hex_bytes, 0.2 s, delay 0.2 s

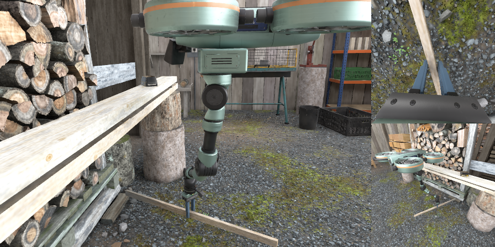R 12 835 1272, 0 100 1, -76 1 -65, 24. Camera 919, 0 25 97, 100 2 0

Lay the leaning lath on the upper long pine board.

7CB8CB7C17F77EE9ABFFF
